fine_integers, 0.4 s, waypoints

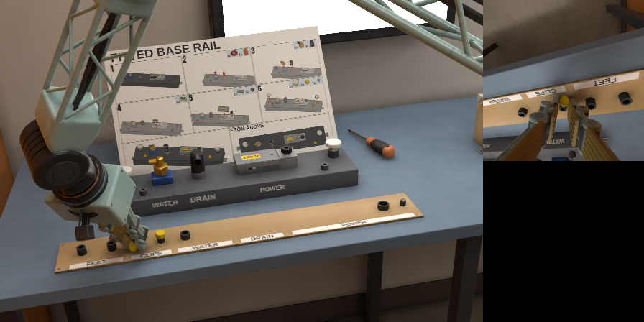R 696 -604 38, -22 -51 -83, 91 -41 0, 18. Base. Camera 604 395 677, -12 -89 -45, -98 17 -6
69583,-60354,3766,22916,14871,-6965,1815,0,0,0

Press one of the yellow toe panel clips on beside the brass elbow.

69448,-61322,7336,23279,15121,-6375,820,-13,-1,0
